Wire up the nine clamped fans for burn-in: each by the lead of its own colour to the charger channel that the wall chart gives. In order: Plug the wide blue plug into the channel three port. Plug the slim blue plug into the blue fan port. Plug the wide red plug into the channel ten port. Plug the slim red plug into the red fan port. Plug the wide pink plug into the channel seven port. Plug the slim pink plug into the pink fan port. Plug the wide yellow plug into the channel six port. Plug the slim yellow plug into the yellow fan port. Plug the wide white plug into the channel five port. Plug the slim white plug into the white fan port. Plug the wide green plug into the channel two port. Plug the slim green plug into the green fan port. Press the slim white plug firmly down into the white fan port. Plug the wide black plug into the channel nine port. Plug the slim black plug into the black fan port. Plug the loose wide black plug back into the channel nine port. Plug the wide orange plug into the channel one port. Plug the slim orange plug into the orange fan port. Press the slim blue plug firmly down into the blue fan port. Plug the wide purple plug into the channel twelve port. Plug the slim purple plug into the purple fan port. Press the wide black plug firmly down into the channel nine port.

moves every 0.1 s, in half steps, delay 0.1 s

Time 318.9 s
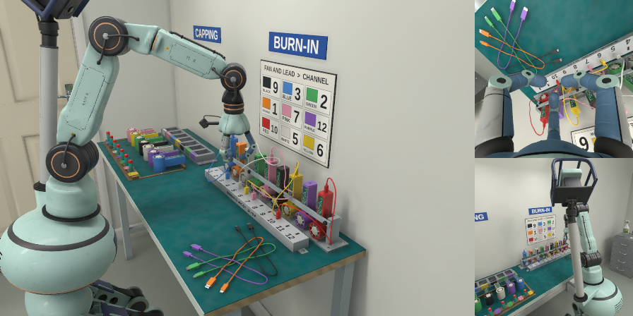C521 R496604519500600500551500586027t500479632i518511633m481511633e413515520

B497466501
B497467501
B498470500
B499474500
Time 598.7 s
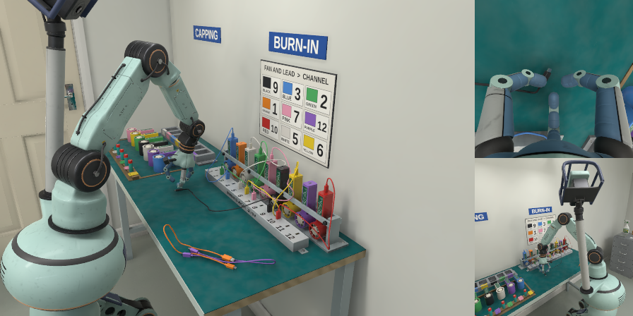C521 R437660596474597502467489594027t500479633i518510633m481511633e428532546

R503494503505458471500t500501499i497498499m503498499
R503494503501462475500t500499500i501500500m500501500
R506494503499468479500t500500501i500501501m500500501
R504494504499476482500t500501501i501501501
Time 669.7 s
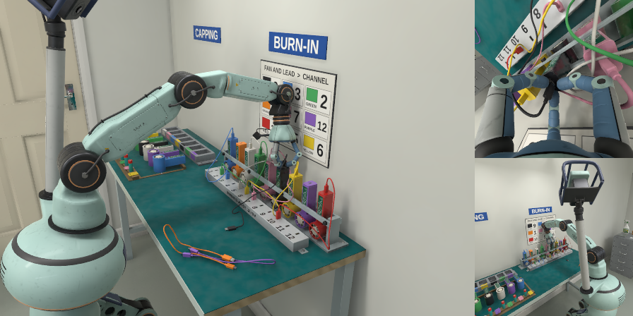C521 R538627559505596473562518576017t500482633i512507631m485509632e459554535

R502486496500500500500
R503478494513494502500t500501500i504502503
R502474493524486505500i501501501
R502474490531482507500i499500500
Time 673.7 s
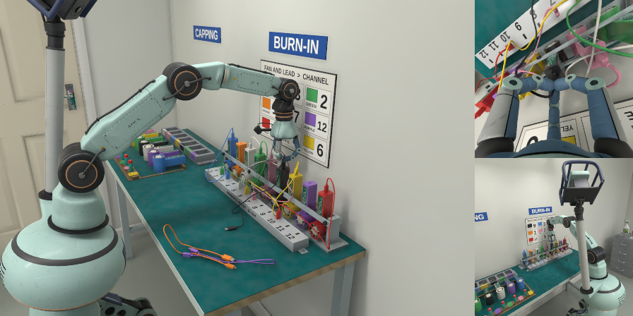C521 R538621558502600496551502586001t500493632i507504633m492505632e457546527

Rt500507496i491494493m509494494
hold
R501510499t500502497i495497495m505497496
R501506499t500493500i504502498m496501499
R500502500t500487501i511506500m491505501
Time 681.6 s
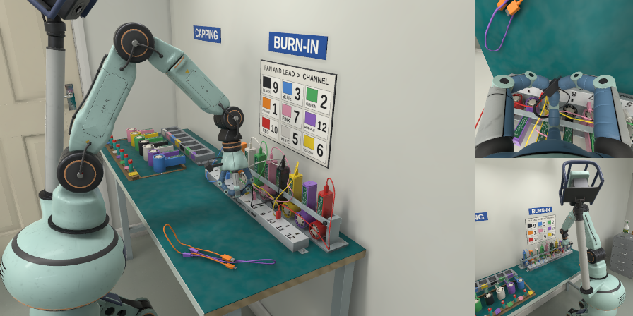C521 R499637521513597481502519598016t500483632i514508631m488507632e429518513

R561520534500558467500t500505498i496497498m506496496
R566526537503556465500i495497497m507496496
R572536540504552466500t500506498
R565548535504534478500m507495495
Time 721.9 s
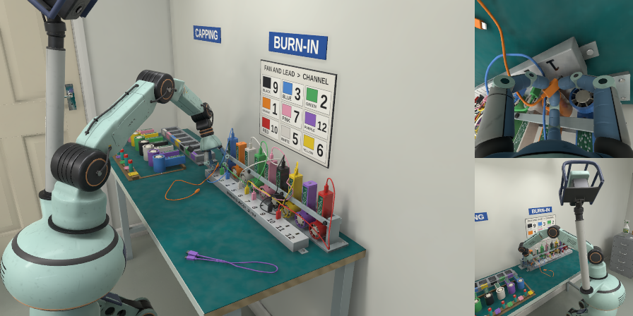C521 R475657624527593474554507584016t500483632i514508631m488508632e428558569

R498502507495500515500t500504498i496497498m506496497
R498498510495500515500t500505498i496497498m506495497
R497496511494500514500t500503499i498499499m504496498
R497498511497500511500t500504498i499499499m505495497
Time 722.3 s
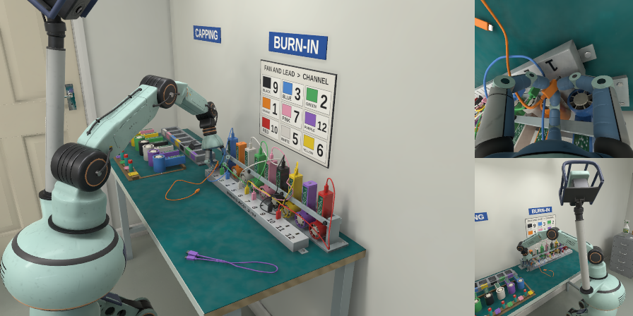C521 R475657625518594471553516583013t500484632i511507630m489509632e430563571

R497498511t500505497i499499499m506494496
R494498511501500504500t500506497i498499499m507494495
R494498511
hold
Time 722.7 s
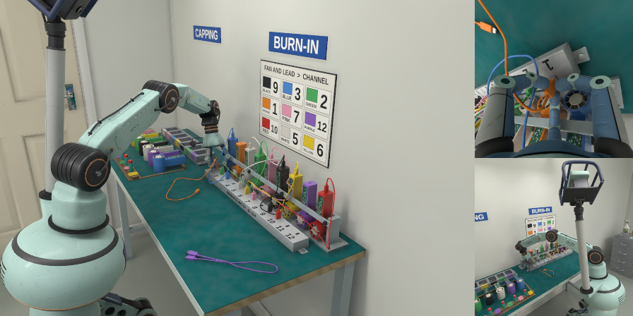C521 R474656627513594469552520583012t500484632i510506629m488509633e431567572

Rt500506497i499499500m508493495
hold
hold
hold
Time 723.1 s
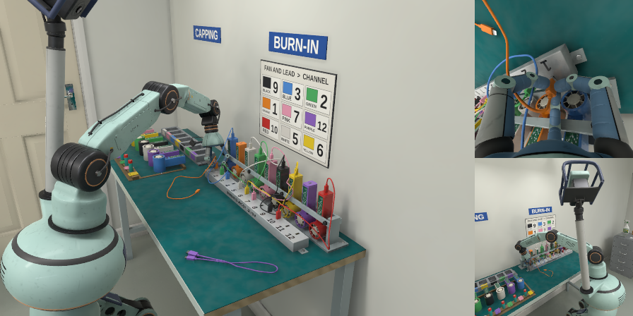C521 R474656628512594470552520583011t500484632i508505629m489510633e431568573

hold
hold
hold
hold
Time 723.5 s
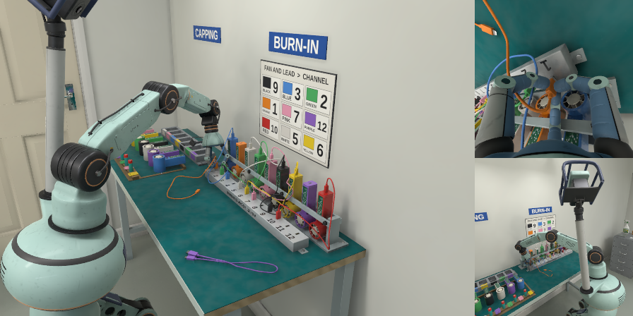C521 R474656628512594470552520583010t500484632i508504629m489510633e431568573

R500502500500504500500
R501504501500508500500t500509495i496498497m511490491
R501504501500502500500t500511494i494497496m514489489
R500506500500494500500i493496495m514488488
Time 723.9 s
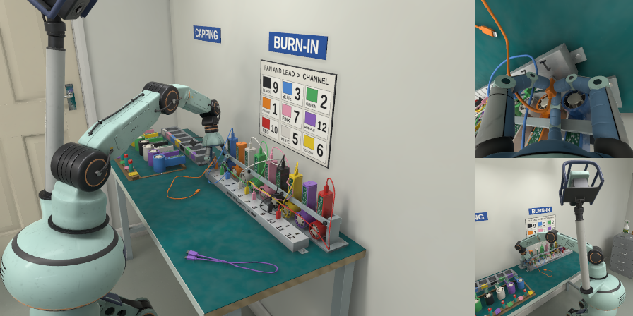C521 R474656628511594469555520581010t500484632i508504629m489510633e431569573

R497506500500496500500t500512493
R497508500501504501500
R497510500501512501500
R497512500500514500500
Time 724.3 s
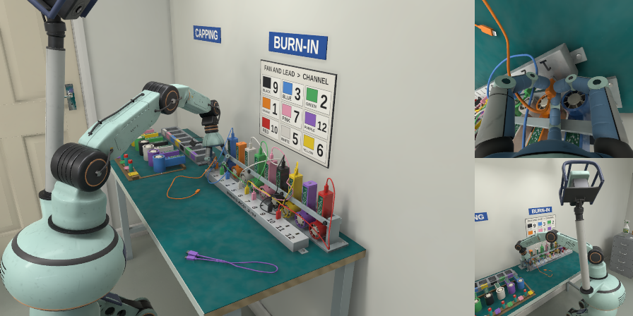C521 R474656628512595470554520582010t500485633i507504628m489510633e431568573

R497512500500506500500
R499512501499494501500
hold
hold
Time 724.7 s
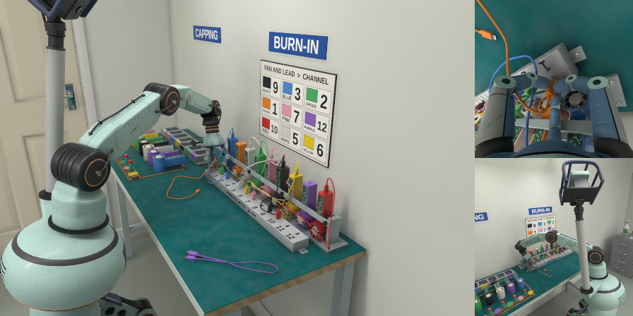C521 R474656628511594469557520580010t500484633i506504628m488509634e431570573

R499512501501496501500t500514492i493495495m518487486
R499514501501492501500t500516489i490493491m521486481
R499514501500494500500t500517489i489493491m522486481
Rt500517488m522485480
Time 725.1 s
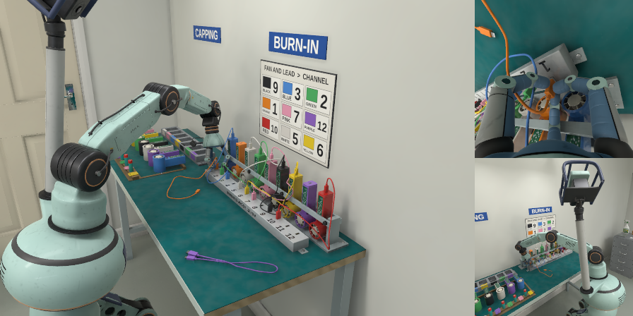C521 R474657628512595470554520582009t500484633i505504627m488509634e431569573

R497514503500508500500
R497514503500514500500
R497514503501506501500
R497514503501496501500
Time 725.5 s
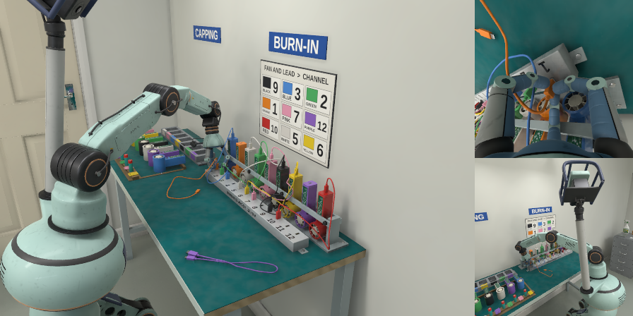C521 R474657628511594469557519579009t500484633i505504627m488509634e431570573

hold
R497512503
Rt500513492i495496496m517489486
Rt500503496i505502502m505496494
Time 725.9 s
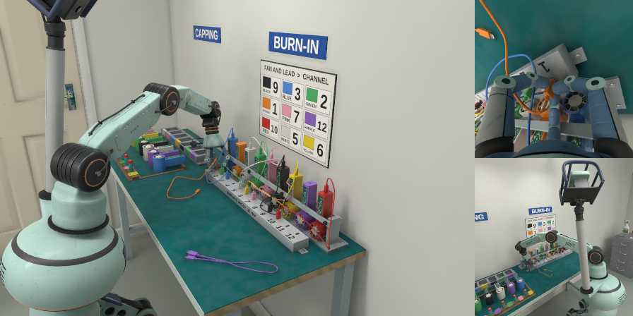C521 R474657628511595470556519581009t500484633i505504627m487508634e431570573

Rt500496499i512506505m496501498
Rt500495500i514507506m494502499
Rt500495501i510505504
Rt500498501
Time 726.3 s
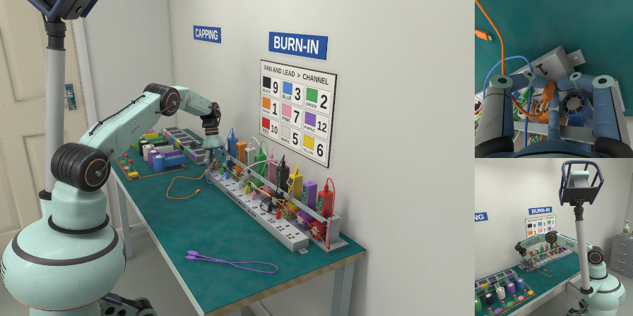C521 R474658628511595470556519581019t500481632i513507630m485509632e431570573

Ri505503503
R501502499m501500500
R502496496i505503503m501500500
R503488494501500501500i505503504
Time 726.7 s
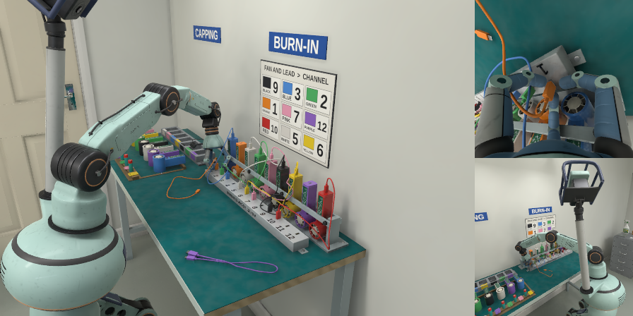C521 R474658628511595470556519581024t500479633i516509631m482510632e431570573

R506476492517496506500
R506468489532494511500t500506500i496498500m504497500
R503466486533494513500i494497498
R503472489529496511500t500505500i494496498m504497500
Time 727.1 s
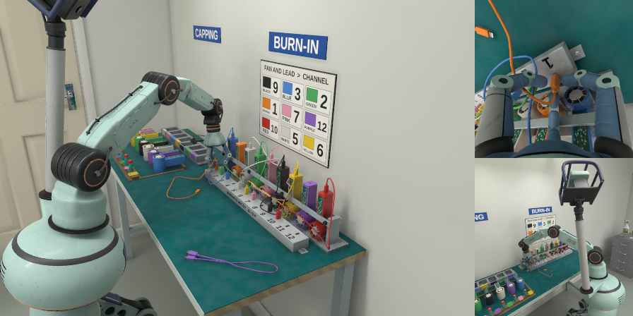C521 R475653626506599485553510584022t500482633i518510634m484509633e433559567

R502484496518498508500t500504500i494497499m504498500
R501496499t500504500i495497500m504498500
Rt500504500i495497500m504498500
Rt500505500i495497500m504498500
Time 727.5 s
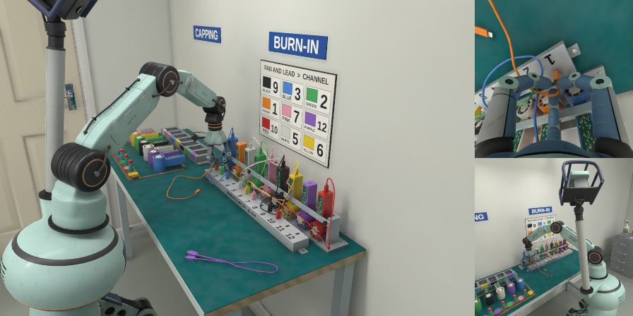C521 R475650626502600496551503586011t500487633i512507633m488507633e434550560

R498502504t500505500i495497500m504498500
R497502508t500505500i495497500m504498500
R497506508t500505499i500500499m501500499
R497510506t500506499
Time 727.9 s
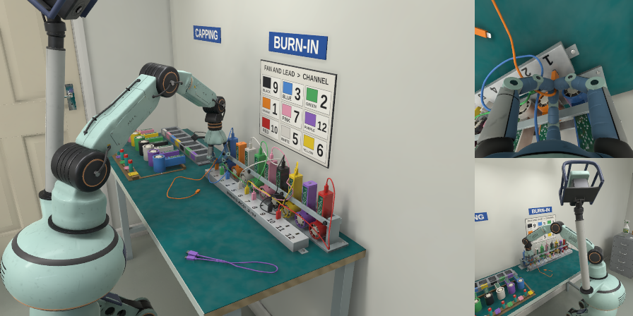C521 R474650626502600496551503586002t500493633i508504634m491504633e434551561

R497514503t500501499i498499499m502500499
R497516500t500503497i493496496m506496496
R499518499
R499520496m507496497
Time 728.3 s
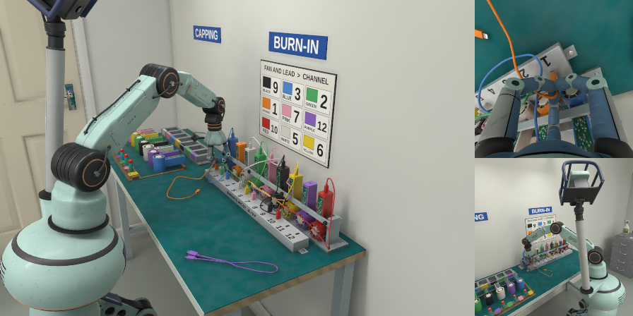C521 R474651627503600496551502586001t500495632i508504633m491505632e434552562

Rt500504498i492496495m508496496
hold
Rt500505497i490495494m509495495
hold
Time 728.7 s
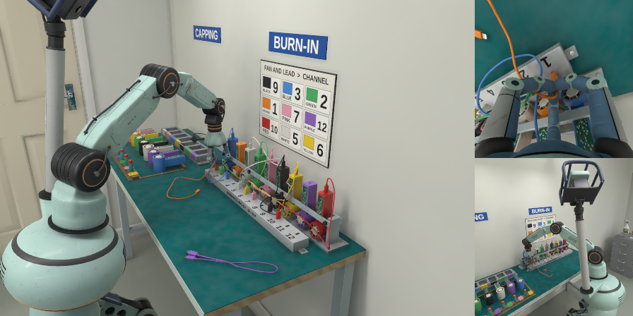C521 R474652627503600496551502586001t500495632i508504632m491505632e434552562

Rt500506496i489494493m511494494
hold
R499510499t500501498i494497495m507497496
R499506499t500492500i502502498m499501499
R499502499t500486501i508505500m493505500
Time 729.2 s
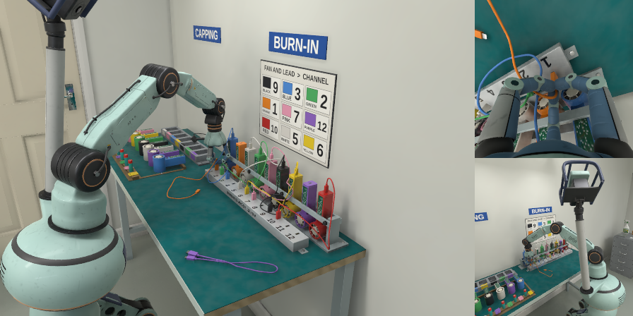C521 R474652627503600496551502586001t500495632i508504633m491505632e434552562

R500498500t500486502i509507501m492506501
R500494500t500492501m493505502
R500492500t500498500i503502501m497502501
R496478504i501500500
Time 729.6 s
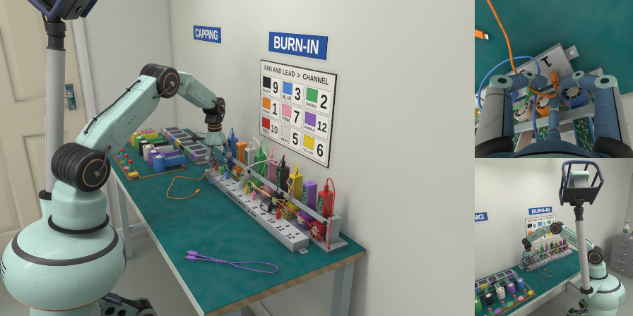C521 R474651627502600495551503586023t500480633i517510633m483510632e434552562

R487460507
R470442500
R452430489
R442428464
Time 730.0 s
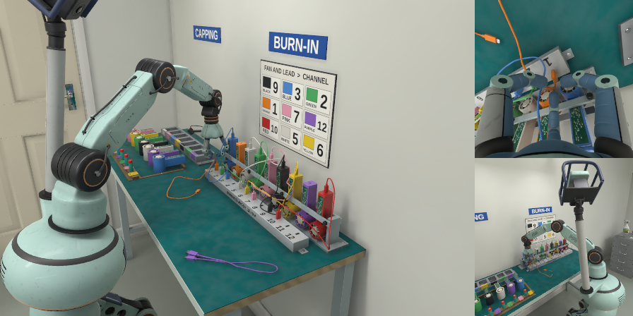C521 R470642627502600496551502586024t500480633i517510633m483510633e431547560

R445440434501500501500
R477456407
R510472390
R533484383500500503500
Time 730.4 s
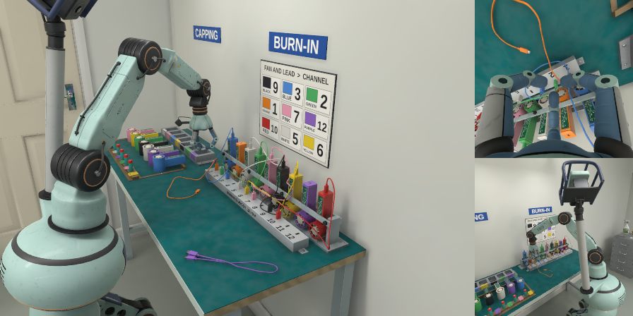C521 R462630612502600497551501586023t500480633i517510633m483510633e424531547

R542490386
R544492386500500503500
R543492384
R545490383500500500500
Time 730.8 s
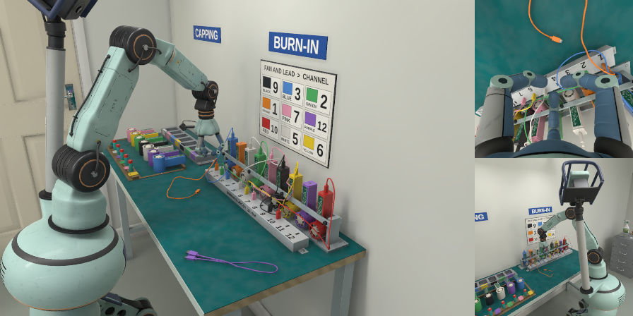C521 R470628587501600498551501586023t500480633i517510633m483510633e423521531

R544490386500500500500
R543490387
R544492389500500500500
R546492384
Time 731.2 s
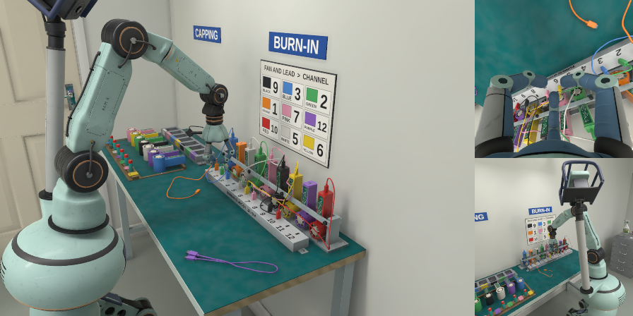C521 R479625562500600500551500586023t500480633i517510633m483510633e421516519

R543492387499500501500
R538492400499500501500
R533494418
R525494439
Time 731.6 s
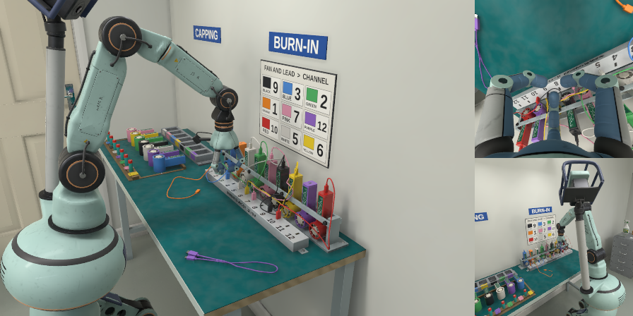C521 R488624539500600501551500586023t500480633i517510633m483510633e420514512

R519496456
R510498475
R503500492
R500500500500500500500
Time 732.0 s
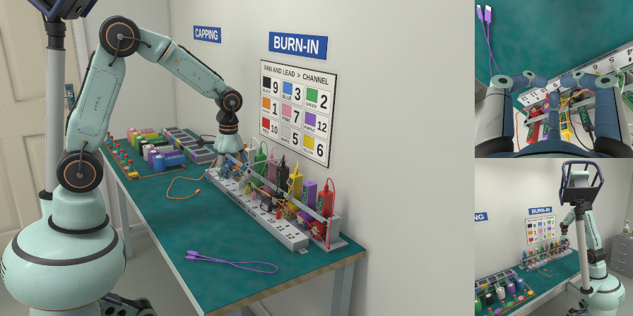C521 R491623531500600500551500586023t500480633i517510633m483510633e421514510

hold
hold
hold
B500502500
B500507500
